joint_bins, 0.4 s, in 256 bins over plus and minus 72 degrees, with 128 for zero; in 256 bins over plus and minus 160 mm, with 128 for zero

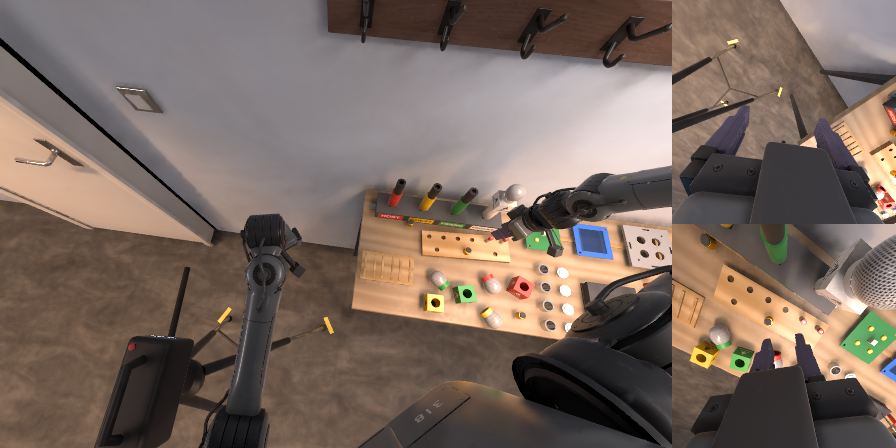R joints -6 101 -65 103 -11 -2 92, 189 -595 184, 14 0 -99, 5 -100 0, 32. L joints 15 -4 -39 90 12 -100 27, 462 -12 241, 12 0 -99, 0 -100 0, 94. Torso joints 710. Base. Camera 207 -30 968, 31 -19 -93, -53 -85 0

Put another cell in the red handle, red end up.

128 108 127 100 129 135 130 87 128 128 128 128 128 128 128 255 128 128 128 128
